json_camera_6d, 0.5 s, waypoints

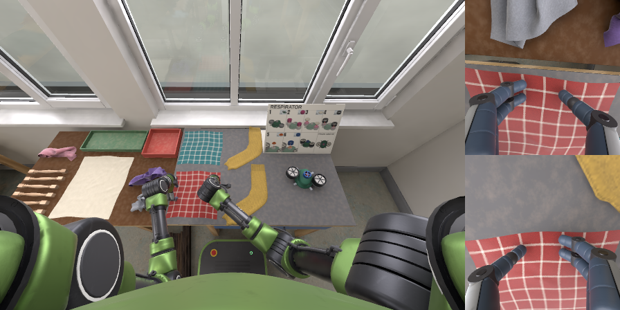R -92 202 885, 0 54 84, -2 84 -54, 50, tips 0 -34 145, 12 33 146, -12 33 146. L -307 196 888, 0 54 84, 2 -84 54, 50, tips 0 34 145, 12 -33 147, -12 -33 146. Base. Head 0 57. Camera 1633, 0 -54 -84
{"right": {"position": [-0.092, 0.202, 0.885], "rotation": [1.000, 0.017, -0.008, -0.018, 0.840, -0.542], "gripper": 0.050, "thumb": [0.000, -0.034, 0.145], "index": [0.012, 0.033, 0.146], "middle": [-0.012, 0.033, 0.146]}, "left": {"position": [-0.307, 0.196, 0.888], "rotation": [-1.000, -0.018, 0.011, 0.021, -0.844, 0.536], "gripper": 0.050, "thumb": [0.000, 0.034, 0.145], "index": [0.012, -0.033, 0.147], "middle": [-0.012, -0.033, 0.146]}, "base": [0.000, 0.000, 0.000], "head": [0.002, 0.999]}

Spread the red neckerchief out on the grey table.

{"right": {"position": [-0.091, 0.206, 0.891], "rotation": [1.000, 0.016, -0.008, -0.018, 0.840, -0.542], "gripper": 0.050, "thumb": [0.000, -0.035, 0.145], "index": [0.012, 0.032, 0.146], "middle": [-0.012, 0.033, 0.146]}, "left": {"position": [-0.307, 0.200, 0.893], "rotation": [-1.000, -0.018, 0.011, 0.021, -0.844, 0.536], "gripper": 0.050, "thumb": [0.000, 0.034, 0.145], "index": [0.012, -0.033, 0.147], "middle": [-0.012, -0.033, 0.146]}, "base": [0.000, 0.000, 0.000], "head": [0.002, 0.999]}
